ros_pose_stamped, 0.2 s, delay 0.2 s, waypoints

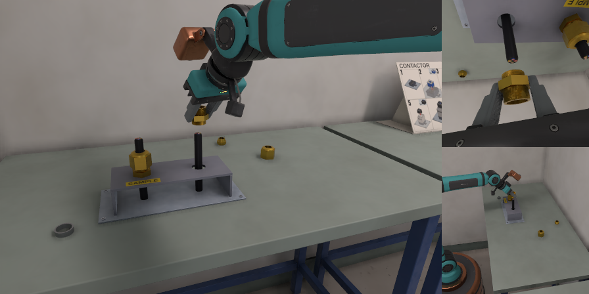R 553 295 193, 58 34 -74, -51 86 -1, 38. Camera -74 308 350, 93 -9 -35, -10 -100 1
pose: {position: {x: 0.5534, y: 0.2951, z: 0.1932}, orientation: {x: -0.250, y: 0.898, z: 0.093, w: 0.350}}
gripper: {position: 0.0376}

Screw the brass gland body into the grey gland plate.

pose: {position: {x: 0.5527, y: 0.2986, z: 0.1847}, orientation: {x: -0.251, y: 0.897, z: 0.097, w: 0.350}}
gripper: {position: 0.0000}
